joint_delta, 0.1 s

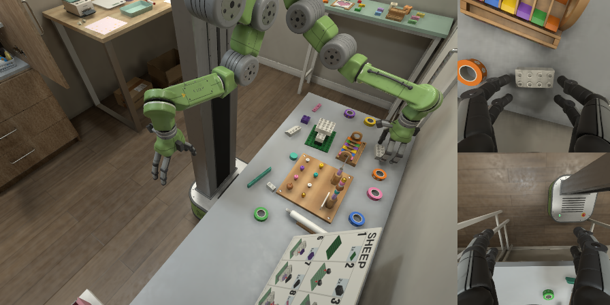R joints 99 -67 76 93 135 127 -54, 51 -406 102, 0 0 -100, 0 100 0, 126, tips 18 -74 147, 18 74 147, -18 74 147, -18 -74 147. L joints -5 32 17 39 34 -107 -33, 620 151 27, -1 0 -100, -31 95 0, 75, tips 19 46 146, 18 -45 146, -18 -45 147, -18 45 146. Torso joints 829. Base. Camera 506 -731 786, -38 52 -76, 81 58 0

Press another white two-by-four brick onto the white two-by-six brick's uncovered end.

R501500500500500500499500 L500500495499495510495501t500500500i500500500m500500500r500500500 B500500500
